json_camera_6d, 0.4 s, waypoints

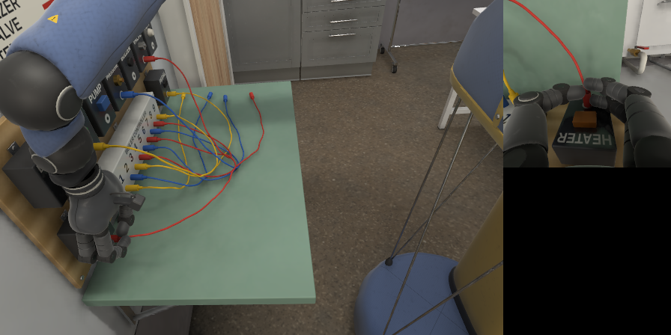R -260 144 648, 0 66 75, -18 74 -65, 1, tips 0 -15 159, 15 3 160, -15 15 161. Base. Camera 1410, -9 -73 -67
{"arm": {"position": [-0.260, 0.144, 0.648], "rotation": [0.985, 0.131, -0.117, -0.175, 0.739, -0.650], "gripper": 0.001, "thumb": [0.000, -0.015, 0.159], "index": [0.015, 0.003, 0.160], "middle": [-0.015, 0.015, 0.161]}, "base": [0.000, 0.000, 0.000]}

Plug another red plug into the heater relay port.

{"arm": {"position": [-0.260, 0.143, 0.650], "rotation": [0.984, 0.130, -0.119, -0.176, 0.740, -0.649], "gripper": 0.020, "thumb": [0.000, -0.023, 0.159], "index": [0.015, 0.020, 0.160], "middle": [-0.015, 0.021, 0.160]}, "base": [0.000, 0.000, -0.001]}
